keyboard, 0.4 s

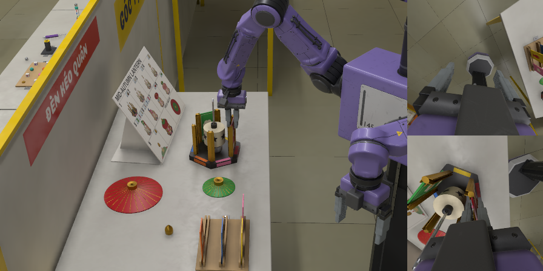R 48 1107 1803, 0 100 0, 99 0 -17, 15. L 305 912 1027, 0 100 0, -69 0 73, 94. Base. Camera 1239, -3 54 84, 100 5 0

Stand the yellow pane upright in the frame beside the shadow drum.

R> r27 s4 q1
